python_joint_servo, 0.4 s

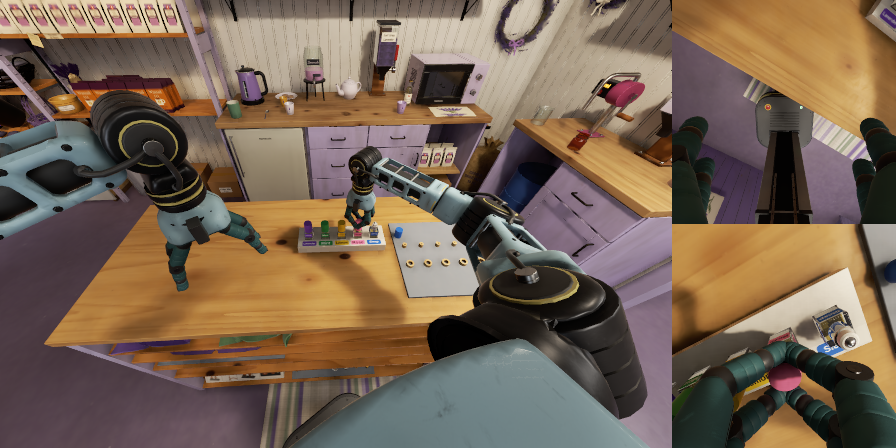R joints 44 55 -43 83 -115 93 -16, 501 -379 103, 0 0 -100, -84 -54 0, 0, tips 19 -3 130, 19 5 130, -19 4 130, -19 -2 130. L joints 104 18 -86 96 -76 97 -10, 409 8 313, 0 0 -100, 0 -100 0, 112, tips 19 66 131, 19 -66 131, -19 -66 131, -19 66 131. Torso joints 834. Head -33 47. Camera 112 -37 637, 57 -37 -73, -54 -84 0
right.servo_j([0.768, 0.955, -0.746, 1.449, -2.005, 1.630, -0.278])
right.gripper.move(0.000)
right.move_thumb(0.019, -0.003, 0.130)
right.move_index(0.019, 0.005, 0.130)
right.move_middle(-0.019, 0.004, 0.130)
right.move_ring(-0.019, -0.002, 0.130)
left.servo_j([1.811, 0.311, -1.502, 1.677, -1.327, 1.690, -0.182])
left.gripper.move(0.112)
left.move_thumb(0.019, 0.066, 0.131)
left.move_index(0.019, -0.066, 0.131)
left.move_middle(-0.019, -0.066, 0.131)
left.move_ring(-0.019, 0.066, 0.131)
torso.move(0.834)
head.move(-0.575, 0.821)

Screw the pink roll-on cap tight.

right.servo_j([0.700, 0.905, -0.628, 1.450, -2.084, 1.678, 0.786])
right.move_thumb(0.019, 0.007, 0.125)
right.move_index(0.019, -0.012, 0.122)
right.move_middle(-0.019, -0.011, 0.122)
right.move_ring(-0.019, 0.013, 0.121)
left.servo_j([1.811, 0.310, -1.502, 1.676, -1.327, 1.690, -0.182])
